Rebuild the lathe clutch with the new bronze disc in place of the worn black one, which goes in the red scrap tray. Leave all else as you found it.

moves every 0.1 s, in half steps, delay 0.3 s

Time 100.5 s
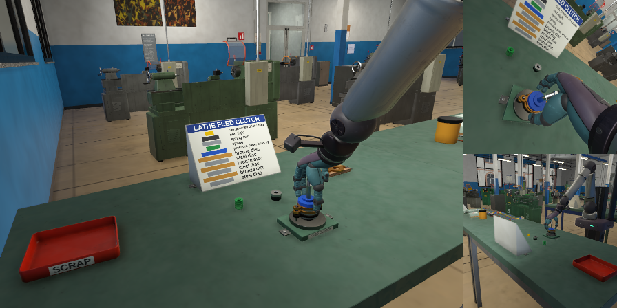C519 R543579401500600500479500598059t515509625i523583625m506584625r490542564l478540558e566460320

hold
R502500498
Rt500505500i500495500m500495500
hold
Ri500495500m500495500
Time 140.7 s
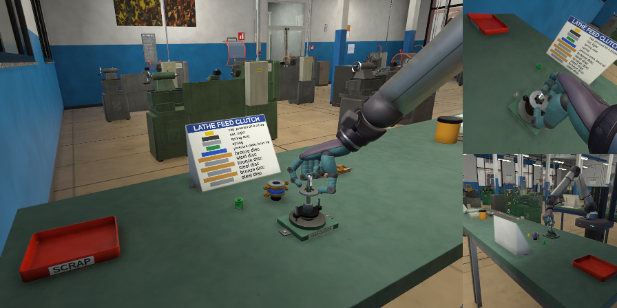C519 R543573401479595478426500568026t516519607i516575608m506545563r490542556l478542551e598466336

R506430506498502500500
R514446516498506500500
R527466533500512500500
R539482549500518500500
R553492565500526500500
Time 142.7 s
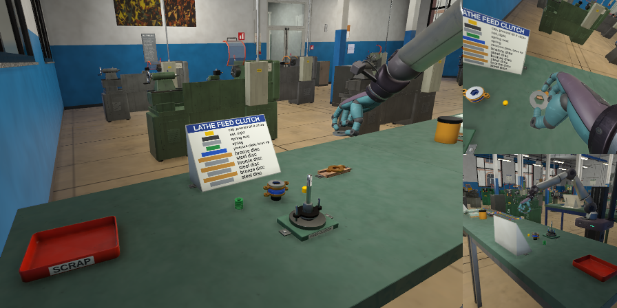C519 R579554452469595494481500598026t516519607i516575608m506545563r490542556l478542551e597471346

R543560557500536500500
R533576545502534498500
R521590526502530498500
R514592514502528498500
R506584504502522500500
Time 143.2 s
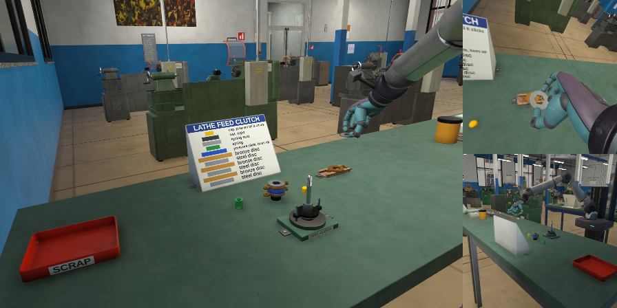C519 R590562468469595501506501600026t516519607i516575608m506545563r490542556l478542551e596480357

R502566500500516500500
R500542498500510500500
R498522496
hold
hold
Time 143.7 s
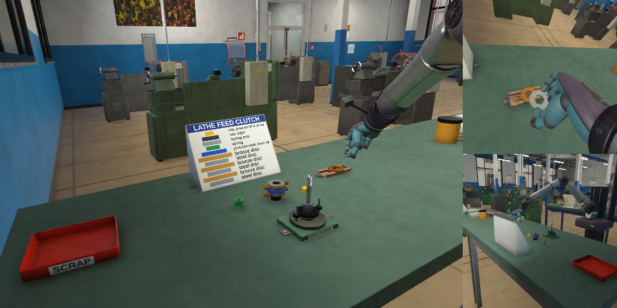C519 R592579471469595507523500597026t516519607i516575608m506545563r490542556l478542551e594486364

R500498498
hold
Rt502509497i501491498r500501500
hold
hold
hold
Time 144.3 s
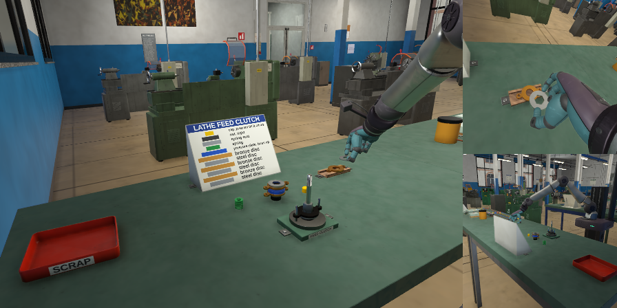C519 R592581471470595507524500597026t516519607i516575608m506545563r490542556l478542551e593487365

hold
R498496496
hold
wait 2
R500498498
hold
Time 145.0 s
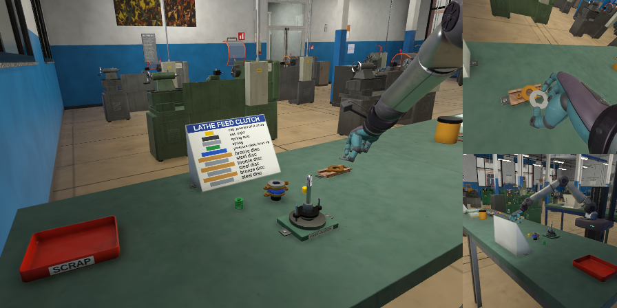C519 R592581471470595507524500597025t517520606i516575609m506545563r490543556l478542551e593487364

Rt499508498i502490496
R498500504
R492506514
R485514528
R479522540
R479530544
R483536536
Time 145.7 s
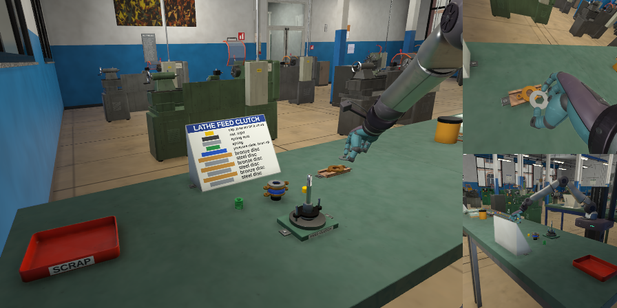C519 R592581472470595507524500597025t516520607i517575608m506545563r490543556l478542551e593488365

R490538522
R496532508
R498524502
R498516498
R498512498
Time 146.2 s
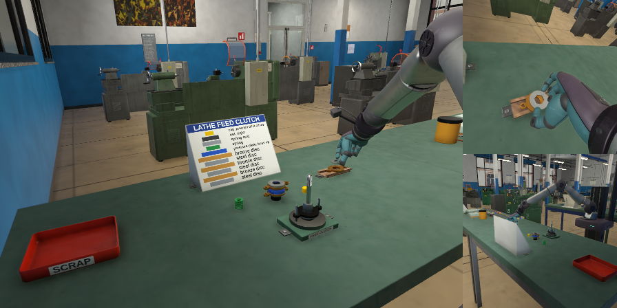C519 R588588480470595507524501597025t516520607i517575608m506545563r490543556l478542551e590496372

hold
R500502498t500504499i500495499
Rt500501500i500499500
Rt499498500i500502500
Rt499497501i500503500
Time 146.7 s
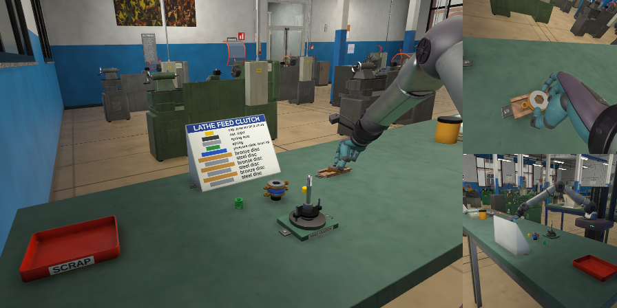C519 R588592480470595507524500597025t516520607i517575608m506545563r490543556l478542551e591499373

Rt500498501i500503500m500499502r500499501l500499501
Rt501498500m500499505r500500503
Ri500501499m500500506r500500504l500498505
Rm500500506r500499503l500499504
Rm500500506r500497504l501498504
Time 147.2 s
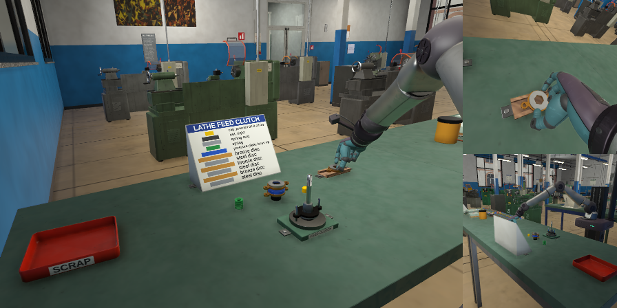C519 R588592480470595507524500597029t515517607i516577608m506545563r490543556l478541551e591499373

Rm500499505r500498504l501499504
Rr500499505l501500504
Rr500500502l500500502
Rr500500502l500500501
Ri500499500
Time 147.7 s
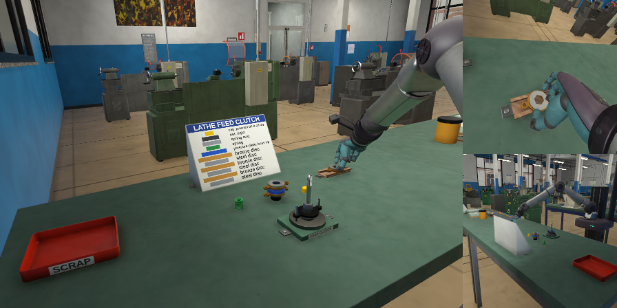C519 R588592480470595507524500597030t516516607i516578607m506544573r490540563l479538557e591499373

R500496498t499496504i499505507
R500480498t499495506
R500464498
R500448496t500498503
R500448496t500499501
R500462496
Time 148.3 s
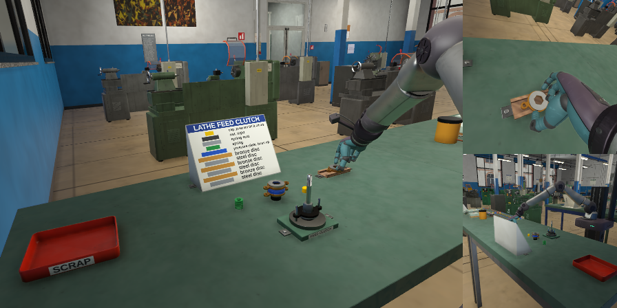C519 R588591480470595507524500597036t515512612i515583614m506543574r490540566l478539560e591498373

R500478498
hold
hold
hold
hold
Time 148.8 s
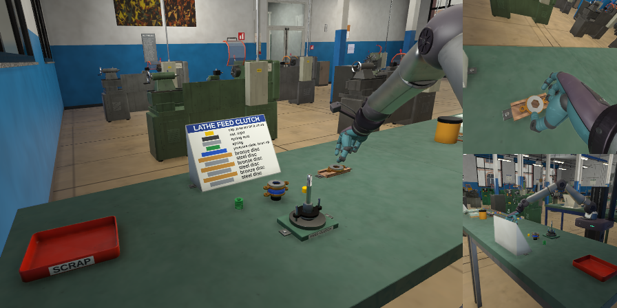C519 R588583480470595507524500597038t515511613i515583614m506543574r490540566l478539560e589494371

Rt500498503i499503504
Rt502491508i499510509
Rt502485510i500517509
Rt500483506i501517504
Rt499487501
hold
Rt499497499
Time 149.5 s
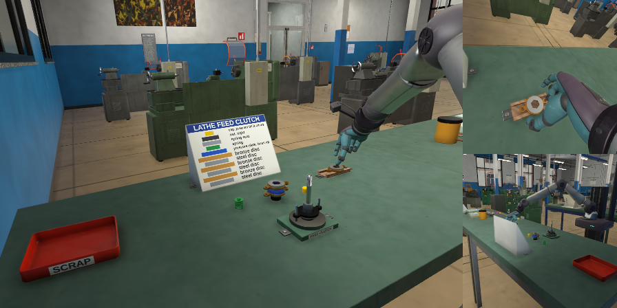C519 R588583480470595507524500597059t517498623i514600624m506543574r490540566l478539560e589494371

hold
Rt499499500
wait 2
R500480498t500515502i500493502
R498458496502496500500t500517502i500488502
R498420496502492500500t500514501i500487501
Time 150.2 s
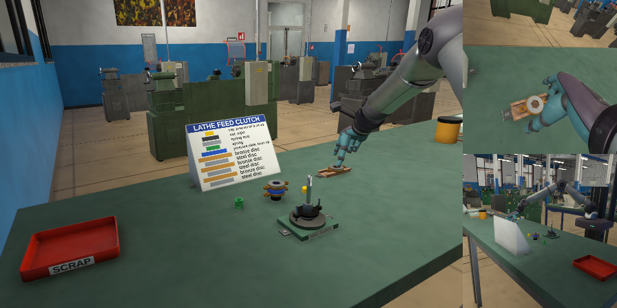C519 R588583480470595507524500597072t515487623i515606624m506543574r490540566l478539560e589494371

R496394490502488500500t500510500i500489500
R487380474500484500500t500504500i500490500
R475382453500480500500t500505500i500496500
R458404427500478500500i500496500
R446428405500478500500t500503500i500497500r500500499
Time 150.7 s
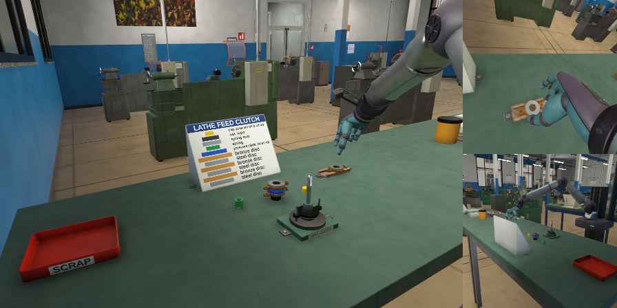C519 R588571480469595507520499598044t515507625i515589626m506543574r490540566l478539560e589490368

R434458389500478502500t500501500i500498500r500501500e492424414
R431478378502478502500t500505500i500494500m500500499r500500499
R429494374500478502500t500498500i500500499m500500501r500500501
R429498374500478500500t500499500i500501500m500500501
R429500374500478500500
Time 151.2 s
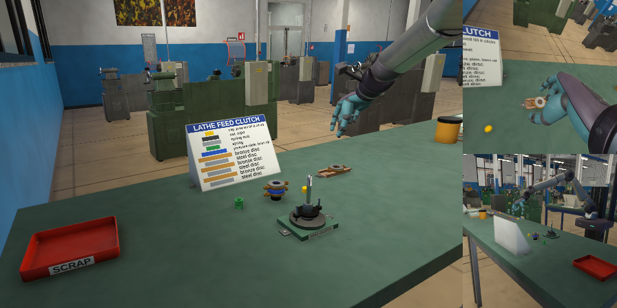C519 R578554463468595502505499600037t515511625i515583626m506543574r490540566l479539560e589476353

R427498372500478500500
R429498372500478500500
R427498372500478502500
R429500374500478502500
R431500376500478502500
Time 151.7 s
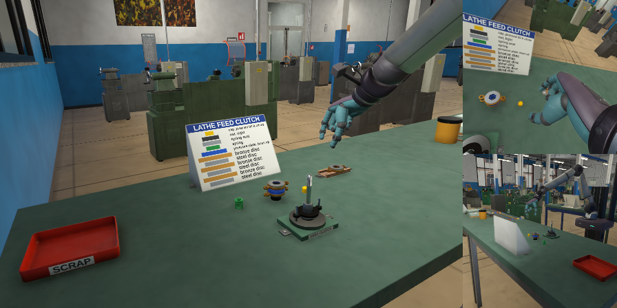C519 R563554437468595498490498599037t515511625i515583626m506543575r490540567l479539560e589464335

R433502380500480500500
R438504391500482500500
R452522413500486500500
R467542439500490500500
R483572468
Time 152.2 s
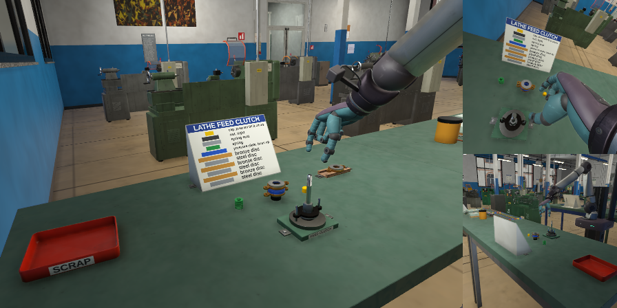C519 R549554411468595494475497597037t515511625i515583626m506543575r490540567l479539560e587458318

R492594486
R500604496
R502602500
R502588500e584546592
R502574496e554540573
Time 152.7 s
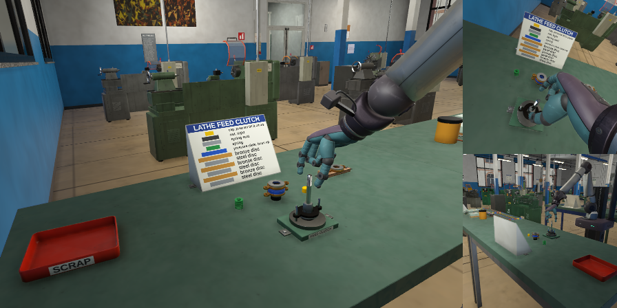C519 R543566401469595493469497595037t515511625i515583626m506543575r490540567l479539560e588458317

R502556496500498500500e511526552
R502540496
R502526498
R502514500
R502506500
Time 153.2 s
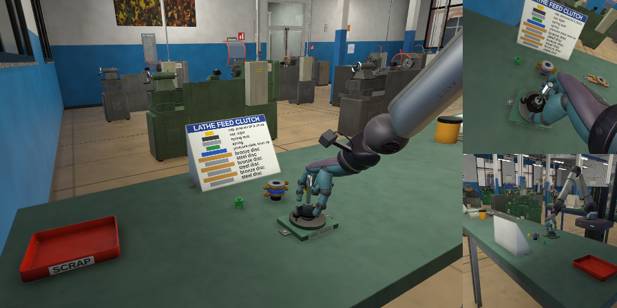C519 R543583401468594492469498595037t515511625i515583626m506543575r490540567l479539560e600465335

hold
hold
hold
Rt500504500i500496500
R500502498
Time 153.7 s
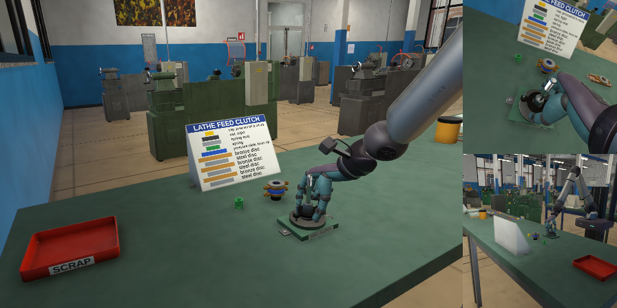C519 R543585402469595492469497595037t515511625i515583626m506543575r490540566l479539560e596466337

Rt500504500i500495500
Rt500504500i500495500
Rt500498500i500495500
Rt500505499i500493499m500500499r500500499
Rt501514498i501487498m500500497r500500497l501501498
Rt502521496i502482496
Rm500500497r500500497l501500497
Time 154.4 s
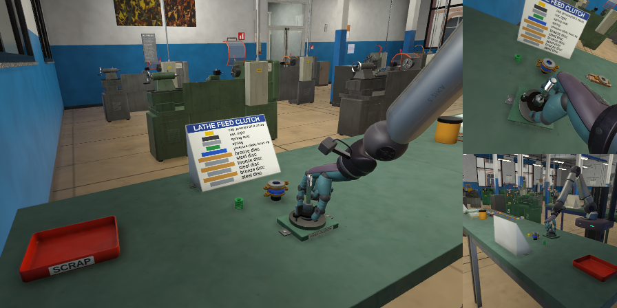C519 R543585402469595493469497595031t515514625i515577626m506543575r490540566l479539560e596466337

Rt501522496i502480496m500500497r500500497l501500497
Rm500500497
Rm500500497r500500497l500500498
hold
Rm500500497r500501497l500500498
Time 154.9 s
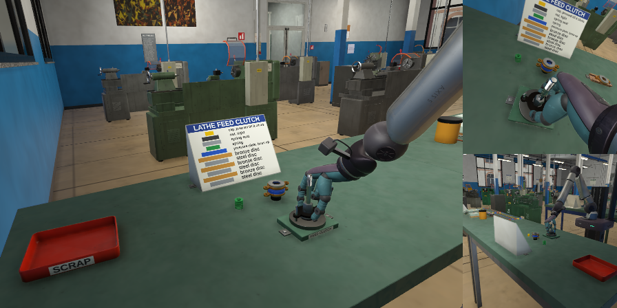C519 R543586402469595492469497595029t515516624i515576625m506544570r490540561l479539556e596466337

hold
Rm500500497l500501498
R502498498
R500490498m500501498r499501499l500501499
R500482498
R500474498
R502470498m500501499r500501499l500501499
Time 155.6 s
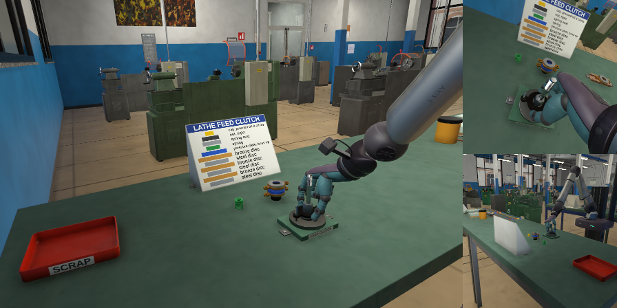C519 R543586401469595492469497595029t515516624i515576625m506544564r490541557l478540552e596466337

R502468502i503482495e519494476
R502466502e489484470
R500460500
R500452500
R498438498
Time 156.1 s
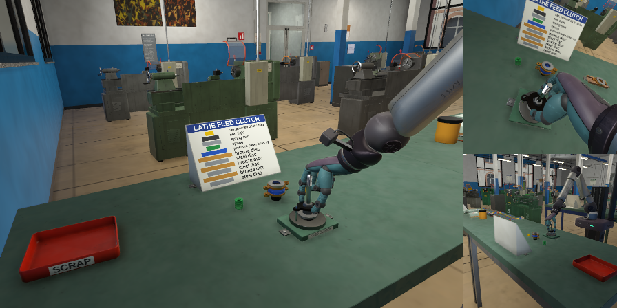C519 R543581401469595492469498595026t515518624i516572625m506545563r490543556l478542551e601465334

R500426500t501514497i500493499
R502420496t500505499i499496500
R502414496t500500501i499500501r500501500
R500416498t499502500i500498500
R492422496t500504499i501495498
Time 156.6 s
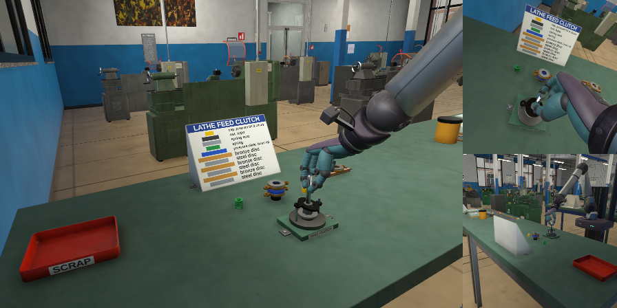C519 R543569402468595492469497595001t516535622i517556622m506545563r490543556l478542551e591460323

R468444493t500510498i501491498
R440464491500500498500t501510497i501491497
R426484488t499496503i498507504m500498512r500497510l501497509
R444492493t499496503i499506504
R472496495t499498503i499504503
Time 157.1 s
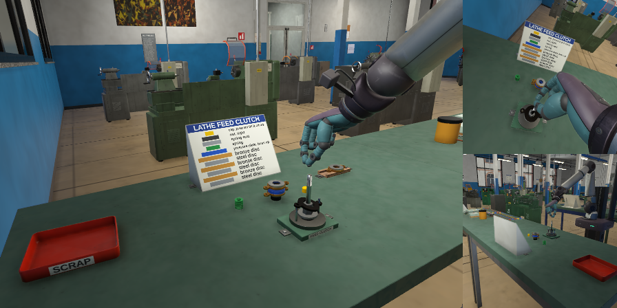C519 R540554401469595492469497595000t516540621i517551622m506545562r490543556l478542551e585456310

Rt500503501i500497501
Rt500505500i500494500
Rt500506500i501494500
Rt500502499i501497499
Rt500493501i500505501m499500506
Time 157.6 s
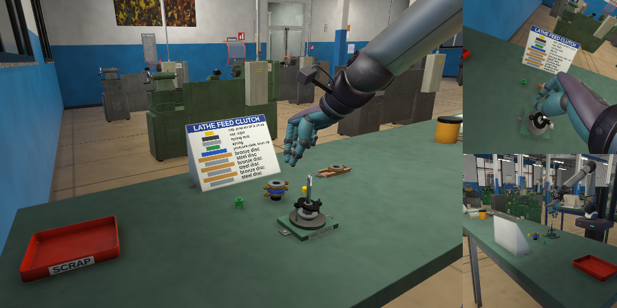C519 R532553400470595492469498595000t515538625i516556626m506543574r490540566l479539560e583456309

Rt500478503i500526503m499507526
Rt500459501i504543501m499533545
Rt500458498i505537499m501556541
Rt500471496i505525496m502547521
Rt500485497i503512497m500525504
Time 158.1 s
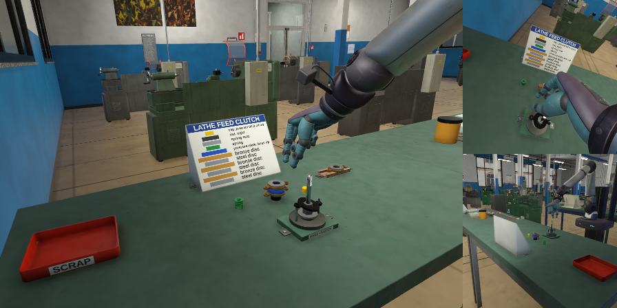C519 R532553400469595492469497595017t515526627i517570629m504546594r490540566l479539560e583456309

Rm500513499
hold
Ri501502499
Rm500502500
R504498500500504500500t500512502i500492501m500491501
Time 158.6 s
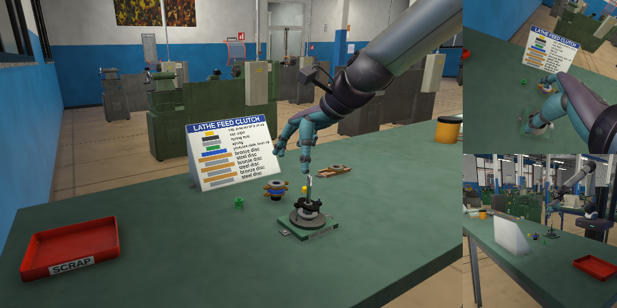C519 R532553400469595492469498595096t515488623i523604625m506603625r490540566l479539560e583456309

R512498500500512498500t500516502i500489500m500487500
R520498500502522498500m500488500
R526500499502532496500i501496498m500489500
R530500499502538496500i500493499m500495500
R532500499502542496500t500502498i500496500m500495500
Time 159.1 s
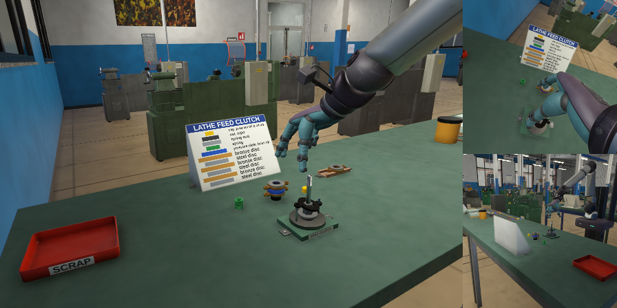C519 R532553400470595493472498596079t515500625i523592627m506595625r490540566l479539560e583456309

R534498501502542496500t500501499i500496500m500496500
R534500501502542498500t500503500i500498500m500497500
R532502503502540496500t500503500
R528518503504536498500t500510500i500494500m500495499r500500498l500501498
R524542503504530498500t500504500i500498500m500498500r500499500l500501500
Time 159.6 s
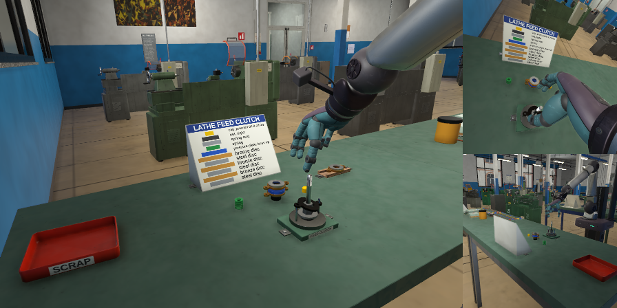C519 R538553400472596502499497600065t515506624i524586625m506585625r490540566l479539560e582456303

R516560502502520498500t500499500i500501500m500501500r500500501
R510566502
R504566502
R502566500
R500562498
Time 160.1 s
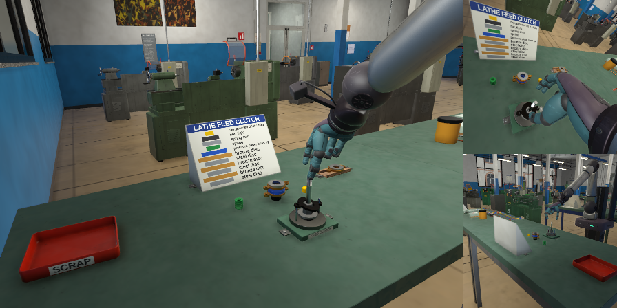C519 R543560401475596510520495598058t515511625i524583625m506584625r490540566l478540560e580456305

R502560496
R502552498
R502536498
R500520500
hold
